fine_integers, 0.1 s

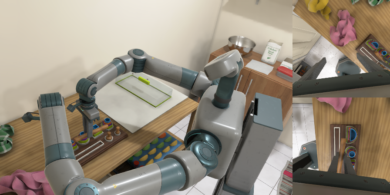R 590 100 119, 0 -1 -100, 88 -48 0, 20. L 553 369 226, -1 0 -100, 48 -88 0, 128. Base. Camera 86 917 1023, 23 -78 -58, -93 -36 11
59028,10005,11915,26991,15973,-87,1958,55303,36936,22579,30447,7732,-105,12800,0,0,0

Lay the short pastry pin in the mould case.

58617,14513,10296,26124,17438,1,46,55308,36939,22569,30450,7732,-105,12800,7,2,4
